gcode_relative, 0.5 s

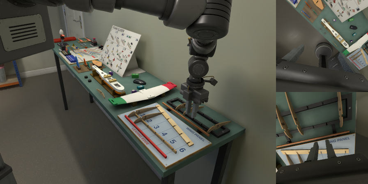R 466 -524 72, 0 0 -100, -50 -86 0, 24. L 624 201 453, 0 0 -100, 0 -100 0, 110. Base. Camera -276 -668 548, 78 42 -46, 47 -88 0

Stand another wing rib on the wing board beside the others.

T1 G91 G1 X29.0 Y-91.2 Z-4.2
